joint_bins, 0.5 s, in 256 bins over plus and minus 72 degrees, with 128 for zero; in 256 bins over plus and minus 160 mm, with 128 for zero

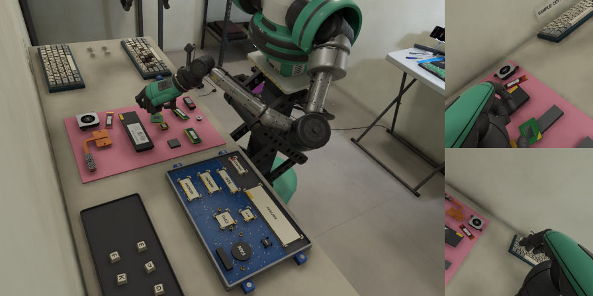R joints 109 41 -70 113 -109 99 -113, 490 -86 290, 0 0 -100, 100 0 0, 96, tips 15 -12 123, 21 106 124, 4 106 125, -13 107 122, -28 104 102. L joints 42 40 -39 117 39 -71 42, 519 85 48, 1 -24 -97, -97 22 -7, 26, tips 16 -18 107, 16 -75 109, 6 -44 74, -10 -40 66, -21 -39 59. Torso joints 216. Base. Camera 749 826 620, -41 -61 -67, -89 44 14

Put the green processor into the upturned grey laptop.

128 128 128 128 128 128 128 255 128 128 128 128 128 128 128 128 128 128 128 128 128 128 128 124 129 127 126 127 133 126 69 128 128 128 128 129 129 128 128 128 128 128 128 128 128 128 128 128 128 128
